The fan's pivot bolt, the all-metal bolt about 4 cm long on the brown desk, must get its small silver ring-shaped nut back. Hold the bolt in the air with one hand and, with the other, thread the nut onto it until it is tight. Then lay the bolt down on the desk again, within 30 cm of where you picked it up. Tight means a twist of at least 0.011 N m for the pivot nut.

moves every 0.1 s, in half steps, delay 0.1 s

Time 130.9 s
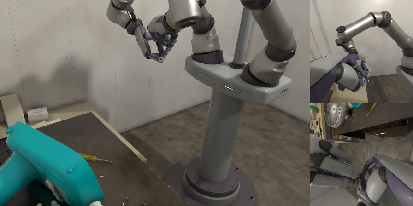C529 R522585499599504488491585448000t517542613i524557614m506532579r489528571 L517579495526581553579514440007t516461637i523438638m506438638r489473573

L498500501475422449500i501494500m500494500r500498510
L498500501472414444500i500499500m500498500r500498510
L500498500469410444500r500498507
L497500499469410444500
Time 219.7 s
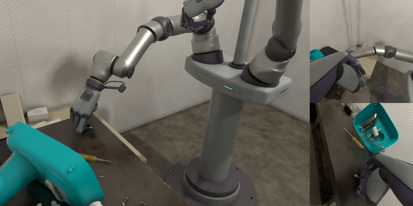C529 R447649460476597502471495404000t518542613i524556614m506532579r489528571 L538559475525581553597478488017t516466637i524431638m506432638r489469588

hold
Rt500503498i500498499
Rt500500499i500500499
Rt500499500i500501500
Rt500498500i500502500
Rt500497500i500503500
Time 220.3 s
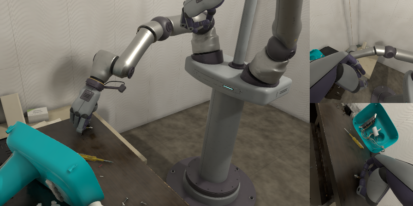C529 R447649460476597502471495404000t517541613i524557614m505532579r489528571 L539559475525581553597478488017t516466637i524431638m505432638r489469588

Rt500497500i500503500
Rt500493500i501510500m500501508r500500507
Rt500495500m500502510r500501510
Rt500497500m500502510r500501510
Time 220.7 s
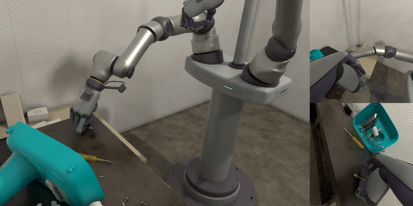C529 R447649460476597502471495404000t518535613i524564614m506532583r489528574 L538559475525581553597478488017t516466637i524431638m505432638r489469588

Rm500503510r500502510
Rm500502509r500502508
Rm500502507
Rm500501504
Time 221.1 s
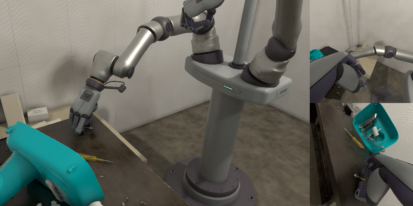C529 R447649460476597502471495404002t518534613i525568614m506535595r489530586 L538559475525581553597478488017t516466637i524431638m506432638r489469588

Rr500500501
R500498500
R500496500m500500501
R500490500
R500484500
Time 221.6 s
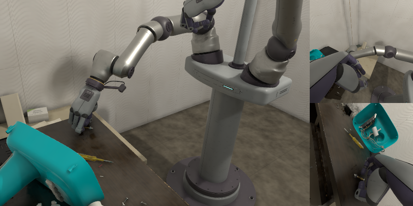C529 R447649460476597502471495404002t518534613i525568614m506536598r489530588 L538559475525581553597478488017t516466637i524431638m505432638r489469588

R500478500
R500474500
R502462503
R506446508
